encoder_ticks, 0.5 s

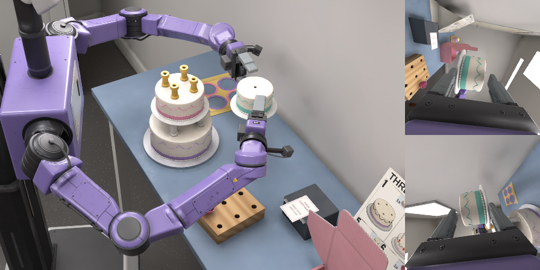R joints 65 46 126 83 128 57 6, 627 -104 326, 25 97 -5, 0 -5 -100, 73. L joints 71 43 115 88 133 40 13, 624 33 326, 30 -95 -5, 0 -5 100, 74. Torso joints 667. Base. Camera 352 -1384 1474, 7 72 -69, 100 -9 1
2785,2574,3482,2995,3508,2698,2115,73,2856,2536,3360,3050,3560,2508,2201,74,667,0,0,2048

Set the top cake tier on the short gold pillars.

2785,2576,3482,2996,3509,2698,2116,73,2855,2538,3361,3052,3560,2507,2201,73,667,-16,0,2008
